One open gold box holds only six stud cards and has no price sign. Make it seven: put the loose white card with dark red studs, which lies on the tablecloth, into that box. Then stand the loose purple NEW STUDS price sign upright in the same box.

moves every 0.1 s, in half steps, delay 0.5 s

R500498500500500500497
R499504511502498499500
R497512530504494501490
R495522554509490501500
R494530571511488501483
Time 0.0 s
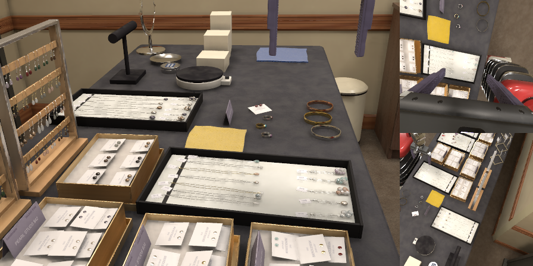C525 R546550429500600500599500484128

R493538586513486502500
R491542595515484502492
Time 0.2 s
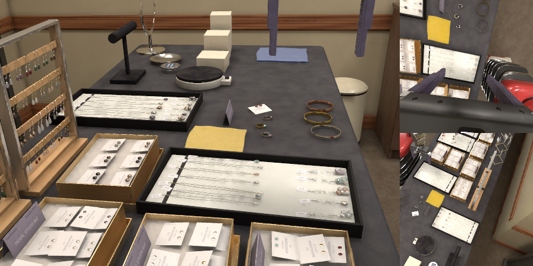C525 R546550429500600500599500484128

R491542599518482503500
R491544599518482503492
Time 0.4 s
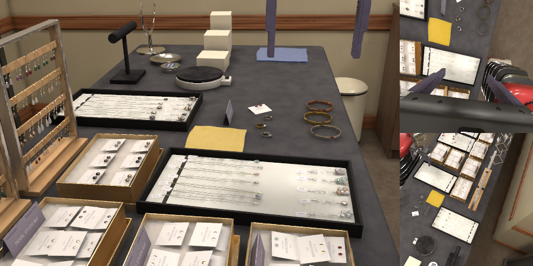C525 R545552433500600502599501487125

R491542601518482503500
R491544599515482502493
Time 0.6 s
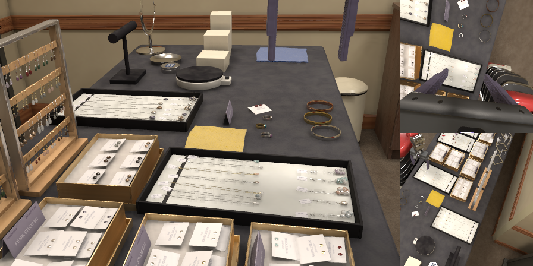C525 R544556441499600506600501492111

R491544599515482502500
R491544599518482503492
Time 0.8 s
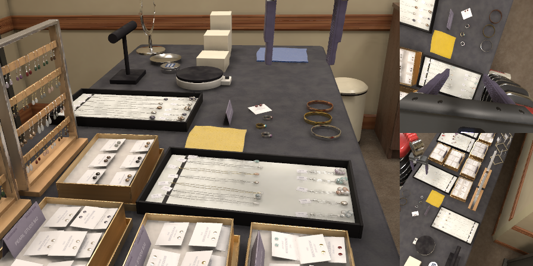C525 R543561452498599511600502498103

R491542601518482503500
R489542600518482503492
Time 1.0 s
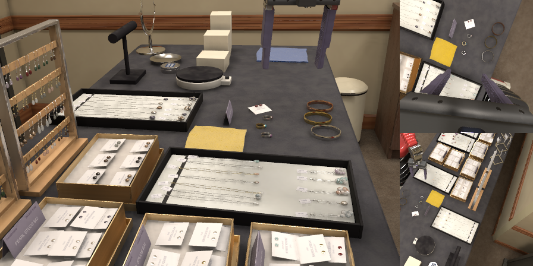C525 R542566462496599516600503505095

R489542600518482503500
R491540599518482503493
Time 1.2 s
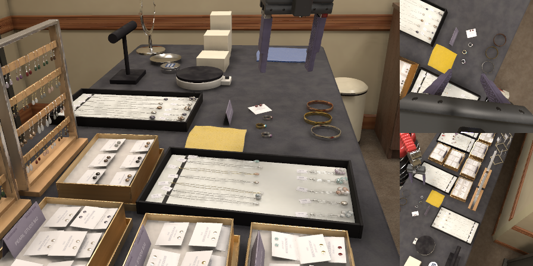C525 R541571473494598521599503512088

R491542599518482503500
R488544598518482503496
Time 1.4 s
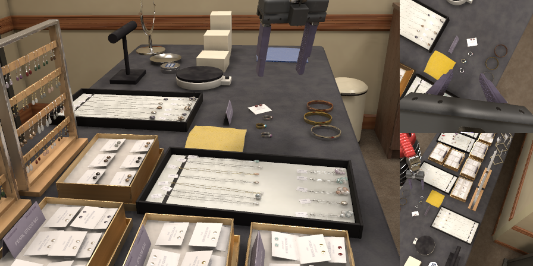C525 R540576484492596526598503519080

R486546590515486502500
R486548577511490503500
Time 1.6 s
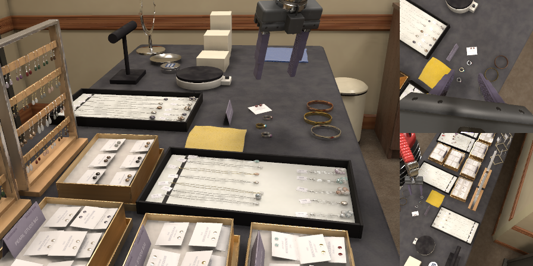C525 R539581494489594531597503526073

R486546557507492502500
R487538540
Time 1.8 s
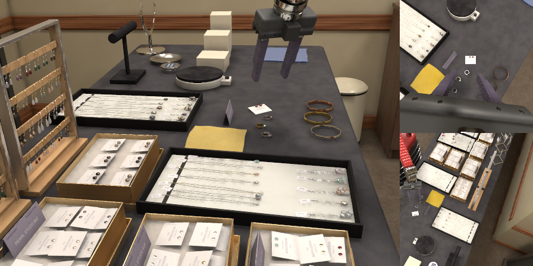C525 R538585505486592535595502532066

R491526524
R495514512502500501500
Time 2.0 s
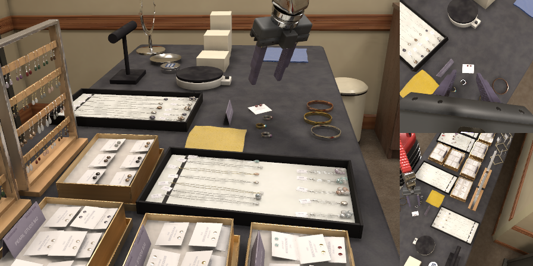C525 R537591515483590539592501538062

R497504505
R498500501
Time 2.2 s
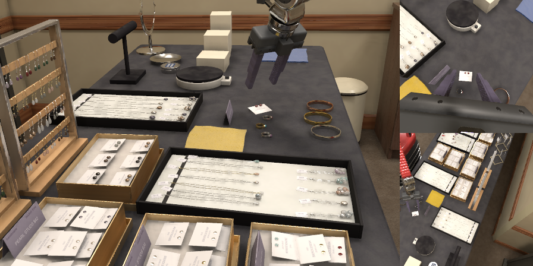C525 R535596523481589541591500541062

R498500501
hold
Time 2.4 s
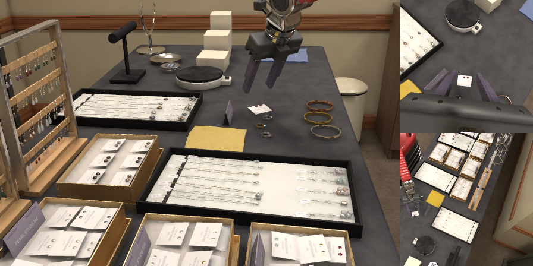C525 R534600527481589542591500542062

hold
hold
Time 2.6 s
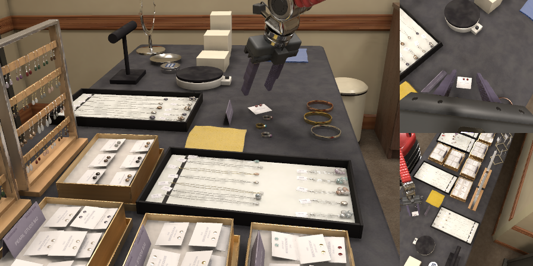C525 R533602528480588542591500542062

hold
hold
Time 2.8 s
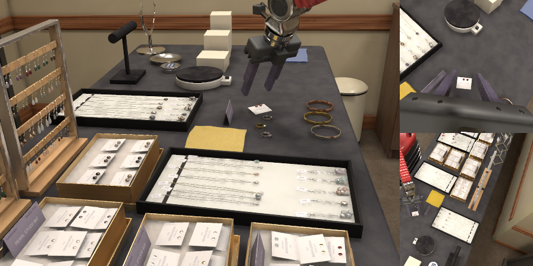C525 R533602528480588543591500542062

R499494498
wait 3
R503510491497498497500
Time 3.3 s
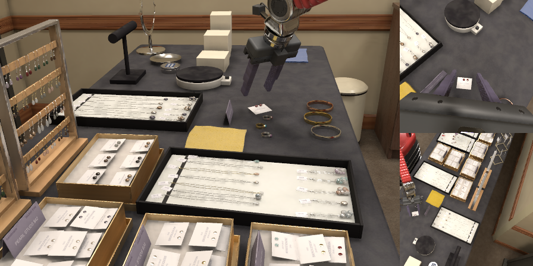C525 R533602528480588543591500542062

R507524483493496496500
R505532484493496498500
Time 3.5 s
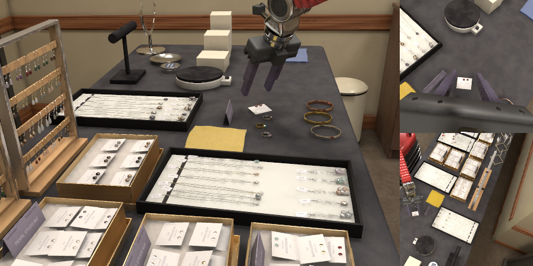C525 R533602528480588543591500542062

R505534488496496499500
R502532493498498499500
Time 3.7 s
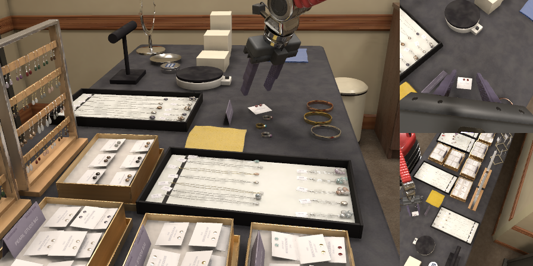C525 R533602528480588543591500542062

R501524498
R498516501
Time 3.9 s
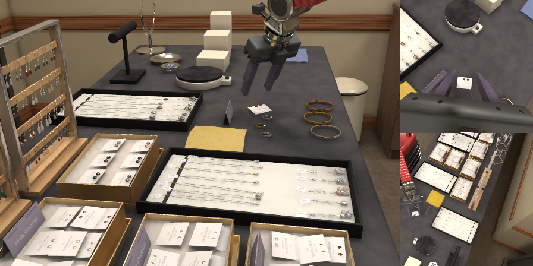C525 R533602527480589542590500543062

R498512501
R500506500
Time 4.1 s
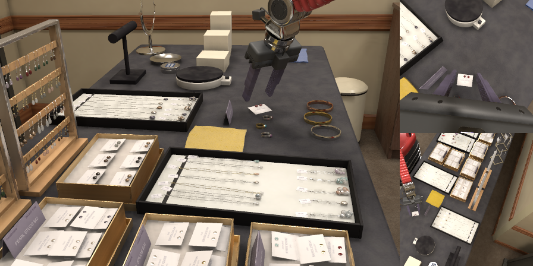C525 R534606525481590539590500544062

hold
hold
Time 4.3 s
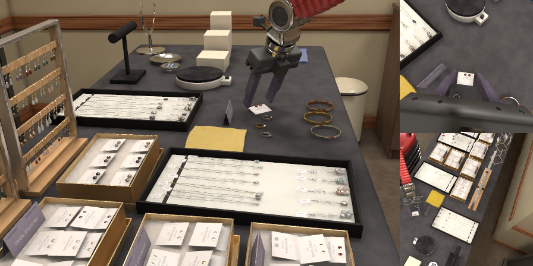C525 R534610525481591538589500545062

R499500498
R499498498500500500487
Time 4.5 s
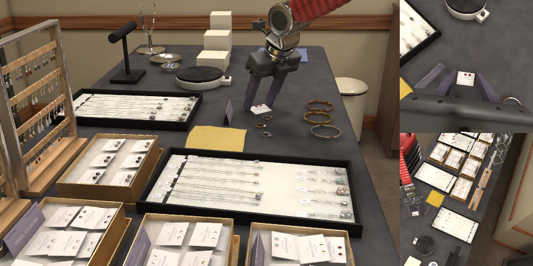C525 R534612525481591538589500545062

hold
R500496500
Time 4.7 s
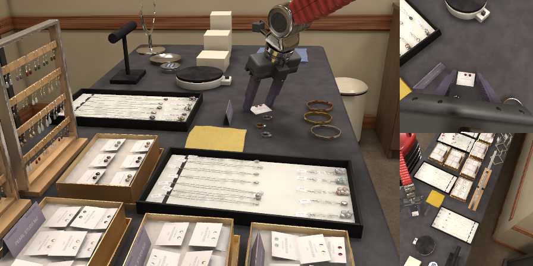C525 R534613525481590538589500545062

hold
hold
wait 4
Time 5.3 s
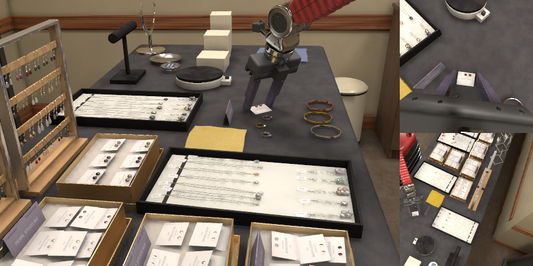C525 R534613525481591538589500545062

hold
hold
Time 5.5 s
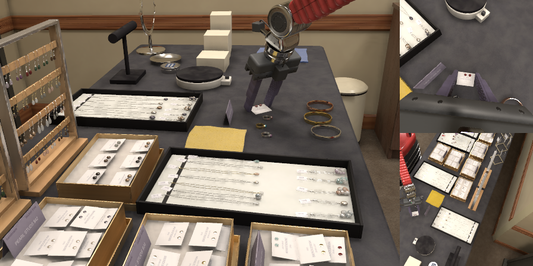C525 R534612525481591538589500545052

hold
R499482498
